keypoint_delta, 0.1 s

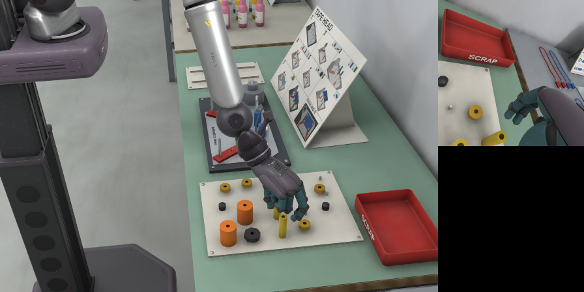R 116 763 840, 0 100 0, 85 0 -53, 44, tips 15 17 124, 24 76 125, 6 77 125, -10 40 66, -21 39 60. Base. Camera 845, -2 57 82, 100 3 0

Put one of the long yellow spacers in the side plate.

R500506500503501498496501503t500506500i500494500m500494500r500500500l499500499 B500500500
